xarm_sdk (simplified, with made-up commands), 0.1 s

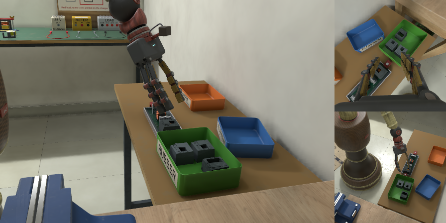R 711 -214 139, 44 -34 -83, -62 -78 -1, 69. Camera 580 -1002 451, 14 91 -40, 99 -13 4
arm.set_servo_cartesian([711.4, -213.7, 139.2, -179.5, -33.8, -38.6])
arm.set_gripper_position(441)

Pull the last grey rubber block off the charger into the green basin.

arm.set_servo_cartesian([712.8, -195.8, 134.3, -179.8, -33.5, -47.9])
